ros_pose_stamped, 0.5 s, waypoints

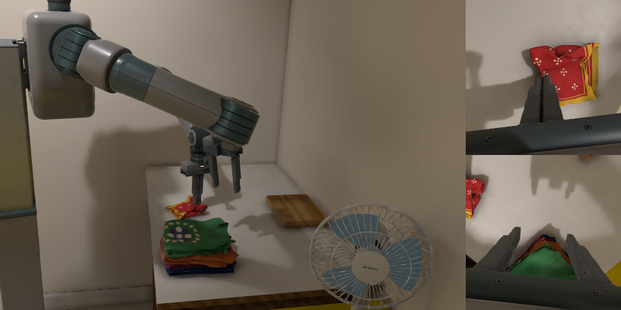R 519 -214 972, 14 -4 -99, 42 -90 9, 80. L 514 23 816, -2 -1 -100, -99 -15 2, 2. Base. Camera -101 -1444 1539, 44 84 -32, 89 -44 5
right_pose: {position: {x: 0.5187, y: -0.2138, z: 0.9723}, orientation: {x: 0.973, y: 0.220, z: 0.062, w: 0.032}}
right_gripper: {position: 0.0798}
left_pose: {position: {x: 0.5137, y: 0.0228, z: 0.8156}, orientation: {x: 0.757, y: -0.653, z: -0.006, w: 0.009}}
left_gripper: {position: 0.0021}
base: {forward: 0.0000, left: 0.0000, turn_left: 0.000}

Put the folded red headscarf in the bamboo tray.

right_pose: {position: {x: 0.5188, y: -0.2138, z: 0.9723}, orientation: {x: 0.973, y: 0.219, z: 0.062, w: 0.033}}
left_pose: {position: {x: 0.6077, y: 0.0097, z: 0.9400}, orientation: {x: 0.705, y: -0.702, z: 0.088, w: -0.053}}
left_gripper: {position: 0.0000}
base: {forward: -0.0001, left: 0.0000, turn_left: 0.000}
